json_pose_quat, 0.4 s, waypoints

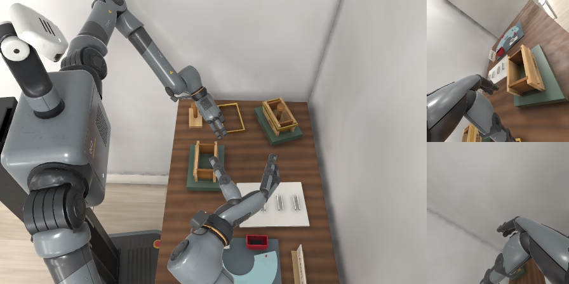R 467 -194 1443, 5 100 3, 99 -5 -10, 96, tips 17 -13 122, 29 106 123, 6 107 125, -18 107 121. L 465 289 982, 34 4 -94, -38 92 -9, 96, tips 17 13 122, 29 -105 124, 6 -107 125, -13 -40 66. Camera 364 -571 2024, 7 60 -80, 99 -11 0
{"right": {"position": [0.467, -0.194, 1.443], "rotation": [0.520, -0.529, -0.453, -0.495], "gripper": 0.096, "thumb": [0.017, -0.013, 0.122], "index": [0.029, 0.106, 0.123], "middle": [0.006, 0.107, 0.125], "ring": [-0.018, 0.107, 0.121]}, "left": {"position": [0.465, 0.289, 0.982], "rotation": [0.173, -0.198, 0.965, -0.013], "gripper": 0.096, "thumb": [0.017, 0.013, 0.122], "index": [0.029, -0.105, 0.124], "middle": [0.006, -0.107, 0.125], "ring": [-0.013, -0.040, 0.066]}}

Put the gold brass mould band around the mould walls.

{"left": {"position": [0.498, 0.340, 0.975], "rotation": [0.191, -0.420, 0.886, -0.036], "index": [0.029, -0.107, 0.124], "middle": [0.006, -0.107, 0.124]}}
